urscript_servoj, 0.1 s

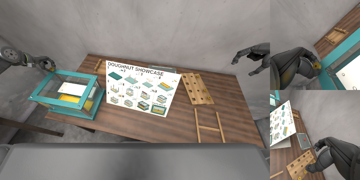R joints 116 101 -93 118 100 -75 -7, 393 -410 390, 0 0 -100, 91 42 0, 53, tips 12 7 105, 20 72 105, 5 72 105, -8 34 55, -18 33 51. L joints 64 75 -72 74 96 -45 -19, 552 510 212, 1 1 -100, -98 19 -1, 17, tips 13 -24 104, 19 -53 105, 6 -55 105, -9 -36 47, -18 -35 43. Torso joints 792. Base. Head 0 58. Camera 121 0 667, 52 0 -85, 0 -100 0
servoj([2.0173, 1.7684, -1.6298, 2.0550, 1.7534, -1.3012, -0.1265]) # right
rq_move(87) # right
set_thumb([0.012, 0.007, 0.105]) # right
set_index([0.020, 0.072, 0.105]) # right
set_middle([0.005, 0.072, 0.105]) # right
set_ring([-0.008, 0.034, 0.055]) # right
set_little([-0.018, 0.033, 0.051]) # right
servoj([1.1214, 1.3083, -1.2574, 1.2837, 1.6835, -0.7878, -0.3237]) # left
rq_move(200) # left
set_thumb([0.013, -0.024, 0.104]) # left
set_index([0.019, -0.053, 0.105]) # left
set_middle([0.006, -0.055, 0.105]) # left
set_ring([-0.009, -0.036, 0.047]) # left
set_little([-0.018, -0.035, 0.043]) # left
set_torso([0.792])
set_base([0.000, 0.000, 0.0000])
set_head([0.0002, 1.0184])

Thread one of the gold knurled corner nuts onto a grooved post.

set_little([-0.017, 0.033, 0.050]) # right
servoj([1.1158, 1.3062, -1.2585, 1.2804, 1.6852, -0.7807, -0.3268]) # left
rq_move(247) # left
set_thumb([0.014, -0.043, 0.098]) # left
set_index([0.018, -0.043, 0.101]) # left
set_middle([0.005, -0.047, 0.101]) # left
set_little([-0.017, -0.034, 0.044]) # left
set_base([0.000, 0.000, 0.0002])
